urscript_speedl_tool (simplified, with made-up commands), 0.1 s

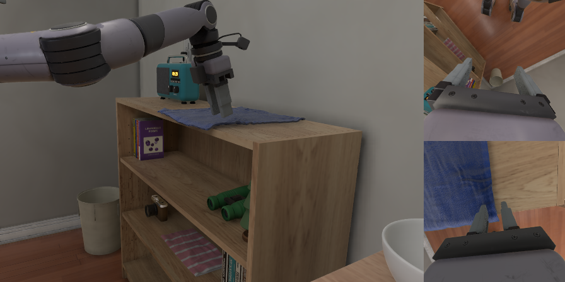R 25 93 767, 26 95 17, 52 1 -86, 31. L -620 -169 951, 0 100 0, -97 0 24, 94. Camera 1037, 1 21 98, 100 -3 0

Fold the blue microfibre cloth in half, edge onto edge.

right: speedl(in_tool([-0.010, -0.001, 0.089, 0.11, 0.00, 0.15]), a=5)
right: rq_move(172)
left: speedl(in_tool([0.000, 0.000, 0.000, 0.00, 0.00, 0.00]), a=5)
left: rq_move(0)
